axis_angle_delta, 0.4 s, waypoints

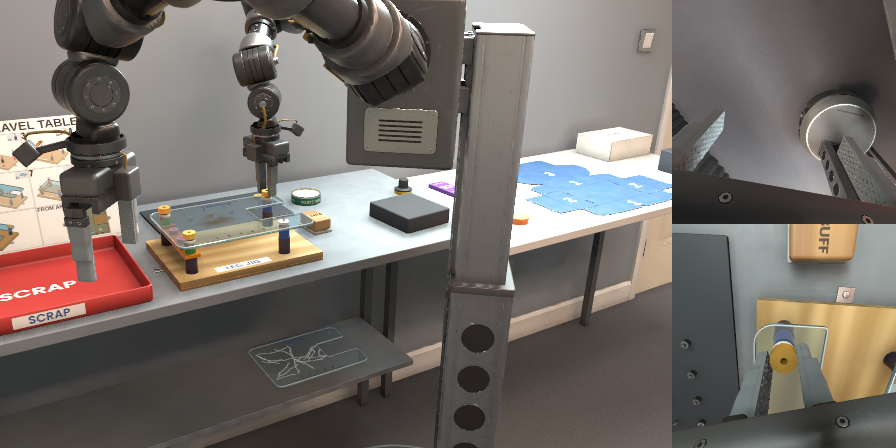R 367 -216 959, 0 0 -100, -83 56 0, 25. L 396 494 1102, 0 0 -100, 0 -100 0, 110. Base. Camera -4 1234 1453, 13 -92 -36, -99 -15 2

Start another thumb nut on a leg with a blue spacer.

right position: 0.0 0.0 -0.2; rotation: 0.00 0.00 -1.00 34.9; gripper: 1.7
left position: 0.0 0.0 0.0
base: 0.0 0.0 0.0
